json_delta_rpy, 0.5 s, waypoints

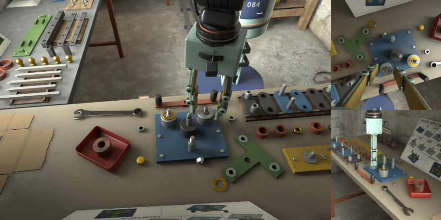R 759 -349 71, 0 0 -100, -42 -91 0, 60. Camera 1179 -469 562, -65 0 -76, 6 100 -5

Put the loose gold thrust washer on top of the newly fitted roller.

{"arm": {"position": {"x": 45.4, "y": -7.4, "z": 67.4}, "rotation": {"roll": 0.0, "pitch": 0.0, "yaw": -24.2}, "grip": 0.25}}
